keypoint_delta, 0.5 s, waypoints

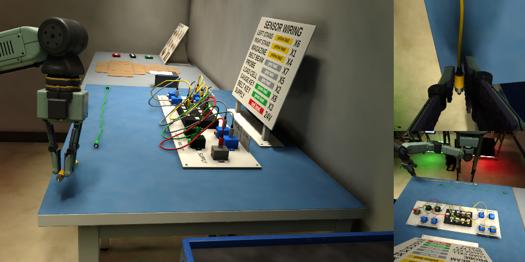R -235 330 699, 1 99 -13, 100 -1 7, 12. Base. Camera 397, 3 32 95, 100 -9 0

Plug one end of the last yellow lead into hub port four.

R548440622514501545487501523 B500500500
